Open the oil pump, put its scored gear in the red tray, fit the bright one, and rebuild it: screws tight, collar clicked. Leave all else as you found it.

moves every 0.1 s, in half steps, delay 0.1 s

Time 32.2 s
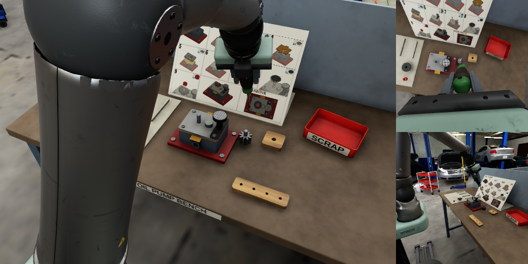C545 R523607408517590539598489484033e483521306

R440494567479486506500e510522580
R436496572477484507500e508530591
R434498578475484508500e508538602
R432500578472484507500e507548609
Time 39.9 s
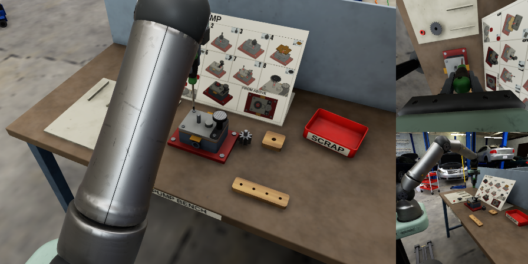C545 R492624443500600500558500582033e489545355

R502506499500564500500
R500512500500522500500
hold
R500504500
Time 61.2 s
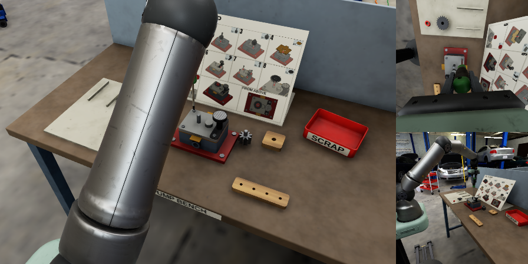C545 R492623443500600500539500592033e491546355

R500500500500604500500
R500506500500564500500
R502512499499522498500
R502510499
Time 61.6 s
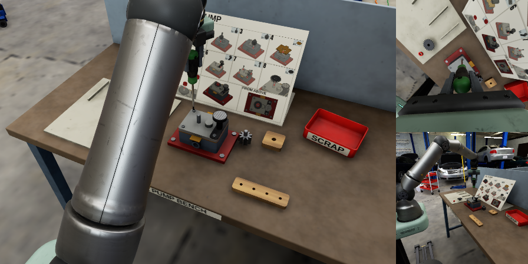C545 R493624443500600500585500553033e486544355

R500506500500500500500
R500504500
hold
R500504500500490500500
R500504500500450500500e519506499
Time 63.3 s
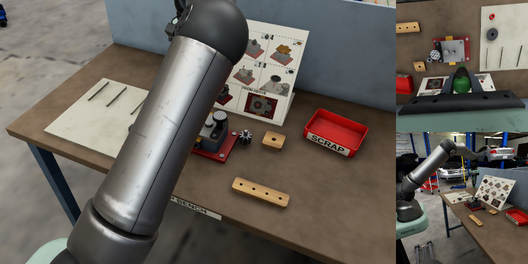C545 R492624443500600500405500531033e502552354

R503504501500384500500
R503504501500384500500
R503504501500386500500e527526502
R503504501500386500500
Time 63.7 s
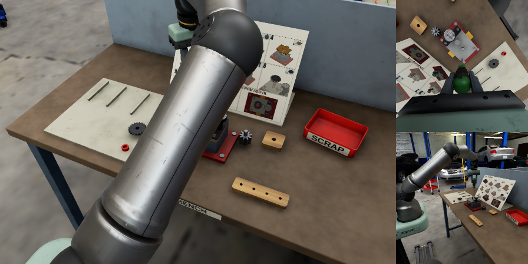C545 R493624443500600500421500439033e509558354

R503504501500386500500
R501504502500386500500e523528504
R501504502500386500500
R503504501501386502500
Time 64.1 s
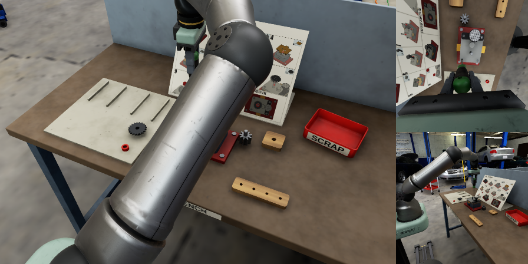C545 R493624443501600500483500401033e512562355

R500502500501392502500e519528503
R500496500500432500500
R500488500500484500500
R502488499500542500500
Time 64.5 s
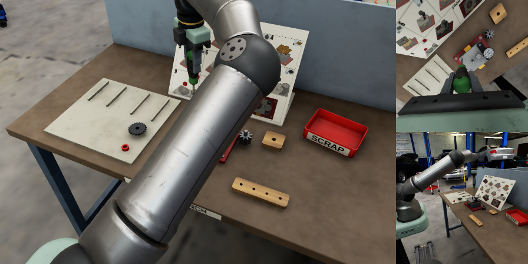C545 R493624443500600500551500414033e515566356

R502494499500588500500
R500498500500608500500e488480496
R499500498500612500500
R499500498500612500500
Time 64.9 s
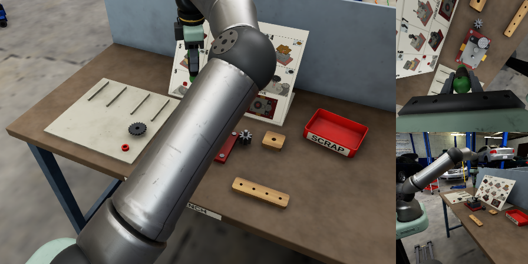C545 R493622443500600500499500400033e513562355

R499498498500612500500e481478495
R500500500500612500500
R500500500500612500500
R497498499500612500500e480478497
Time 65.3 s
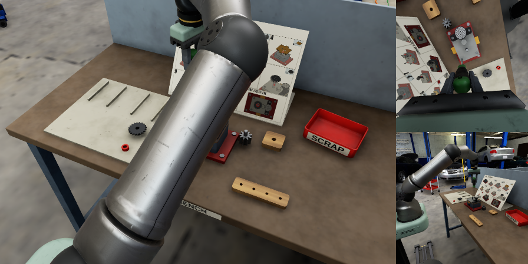C545 R493623443500600500424500435033e508557354

R499500498500612500500
R500500500500612500500
R498500501500612500500
R498498501500612500500e478484500
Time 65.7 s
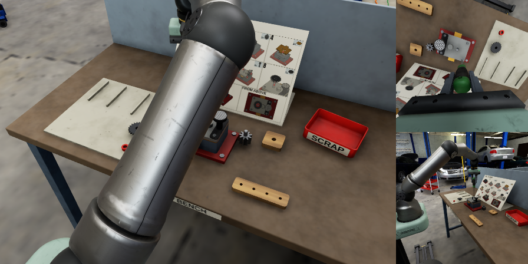C545 R493622443500600500403500526033e501551354

R500500500500612500500
R500500500500612500500
R498500501500612500500
R501498502500612500500e477488501
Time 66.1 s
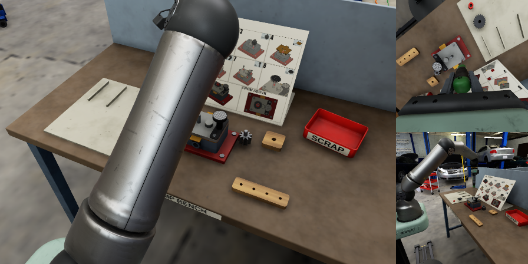C545 R492623443500600500447500584033e497549354

R501500502502612499500
R500500500502612499500
R498500501500612500500e475490503
R501498502500612500500
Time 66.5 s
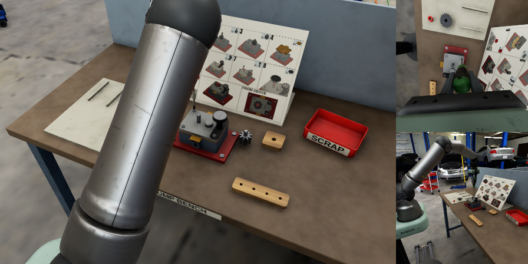C545 R492623443500600500529500596033e491546354

R503500501500604500500
R500506500500564500500
R500512500500522500500
R500510500500504500500
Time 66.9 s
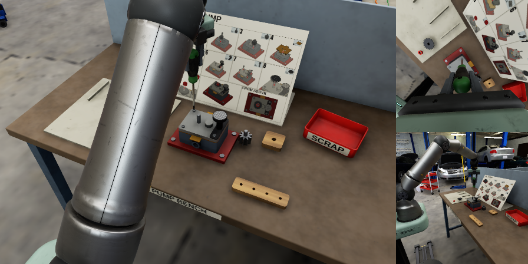C545 R492623443500600500584500554033e487544355

hold
hold
R500504500
R500504500500492500500
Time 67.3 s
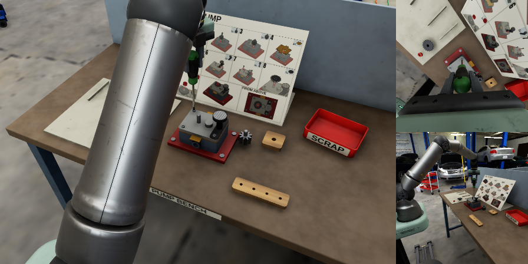C545 R492624443500600500585500553033e486544355

R500504500500450500500e517508500
R500504500500408500500
R502504499500388500500
R499504498500384500500e532512498
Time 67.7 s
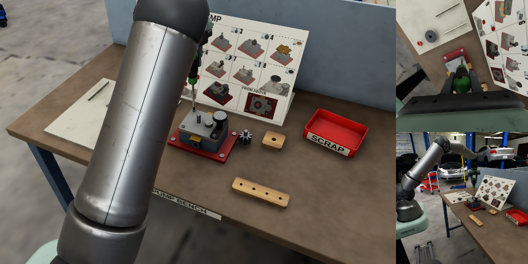C545 R492624443500600500561500579033e489545355

R502504499500384500500
R502504499500384500500
R502504499500384500500e532516498
R502504499500382500500
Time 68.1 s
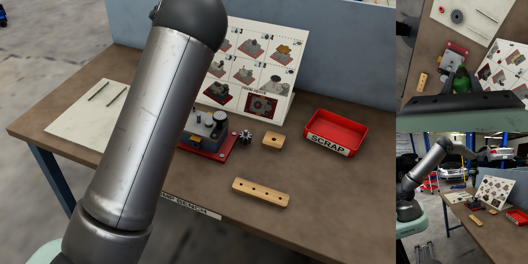C545 R492624443500600500479500598033e495548354

R504504499500382500500
R502504499500384500500e532520500
R502504499500384500500
R503504501500384500500
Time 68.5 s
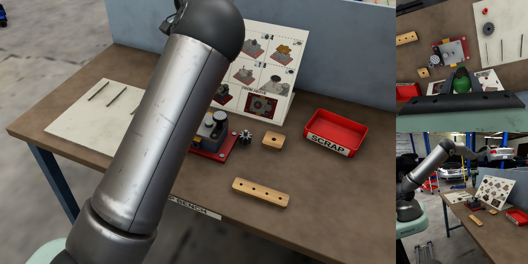C545 R492624443500600500412500547033e501551354

R503504501500384500500e529526502
R503504501500384500500
R503504501500384500500
R503504501500382500500e527528502
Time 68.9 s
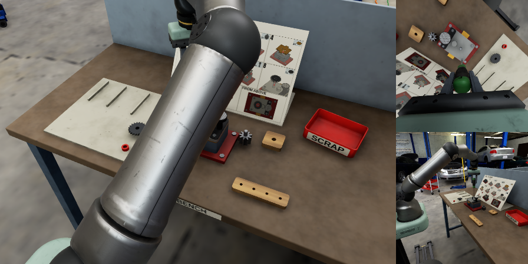C545 R493624443500600500407500463033e507556354

R503504501500382500500
R503504501501384502500
R501504502500384500500e523530504
R501504502500384500500
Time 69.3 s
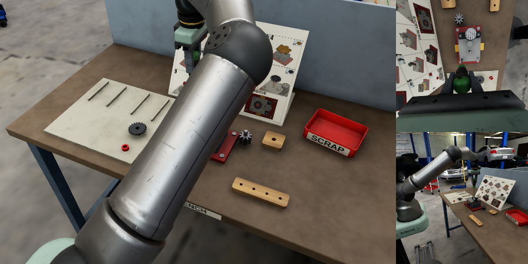C545 R493624443500600500480500402033e513563355

R501504502500384500500
R500502500500392500500e517526504
R500496500500432500500
R503486501501482502500
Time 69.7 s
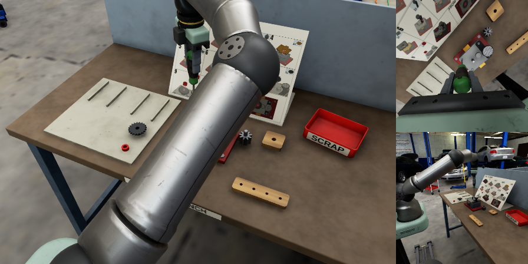C545 R493624443501600500551500414033e515566356

R500480500501540502500
R499480498500586500500
R499480498500606500500e483472494
R499480496500608500500e484474491
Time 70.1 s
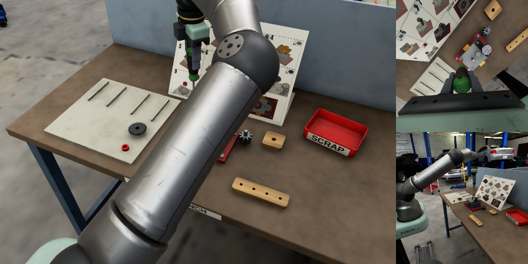C545 R493621443500600500530500404033e513564355

R501482491500608500500e482468488
R502484484500608500500e484464482
R506484478498608501500e487464477
R510486477498608501500e486462475
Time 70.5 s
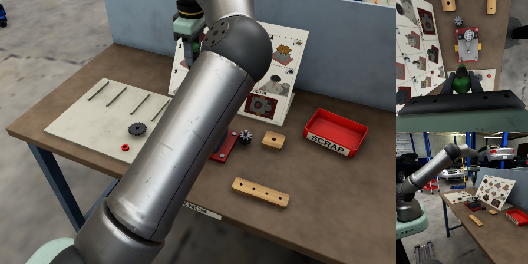C545 R493617441500600500450501413033e510557352

R511488474500608500500e486462471
R512492470500608500500e485460467
R515494466500610500500e482460466
R517494466500610500500e480462465
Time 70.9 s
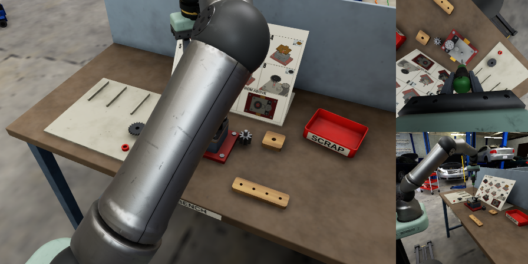C545 R495614435500600500402500478033e507548346

R518496465500608500500e479464468
R518500465500608500500e477464468
R518502465500608500500e476466471
R519504467500608500500
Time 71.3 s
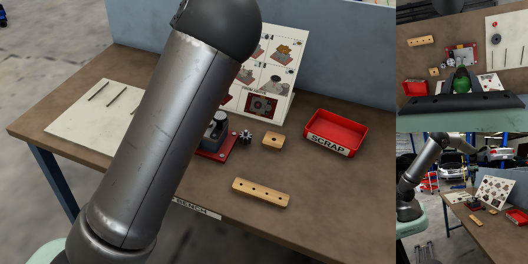C545 R499614428500600500418500558033e502540338

R520506469500608500500
R519508471500608500500
R518510474500608500500e477482485
R516512476500608500500e480486488
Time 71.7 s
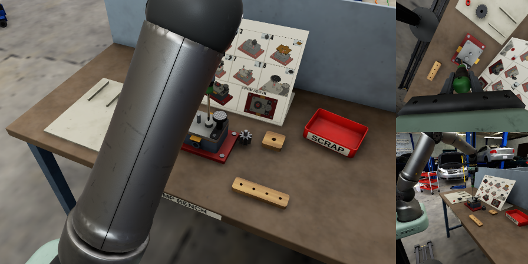C545 R503615421500600500488500599033e495533333

R514516482500608500500e479488495
R512516487500608500500e478490500
R508516493500608500500e480494504
R505516496500608500500e481496507
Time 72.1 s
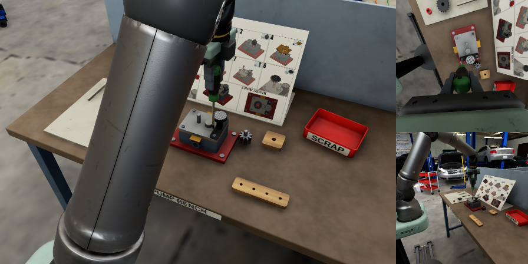C545 R506619416500600500565500576033e491531332

R502518499500608500500e483498511
R503520501500602500500e483500511
R502518499500564500500e490502508
R500516500
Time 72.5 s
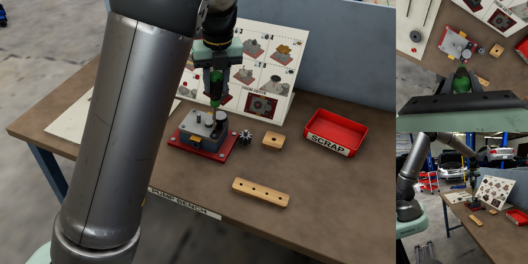C545 R507623416500600500600500506033e487531334

hold
R500506500500500500500
hold
hold
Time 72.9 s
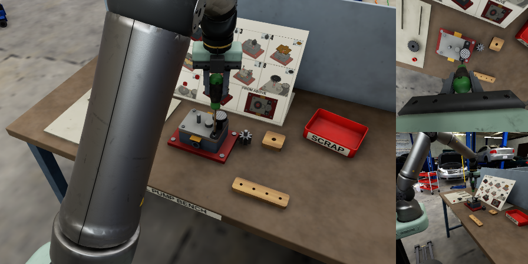C545 R507624416500600500600500496033e487531335

R498506501500452500500
R498506501500404500500
R500506500500386500500e529506493
R499506498500384500500
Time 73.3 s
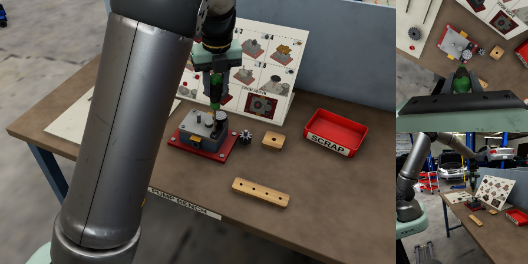C545 R507624416500600500595500530033e488531334

R499506498500386500500
R500506500500386500500e531512492
R502504499498386501500
R502504499498386501500
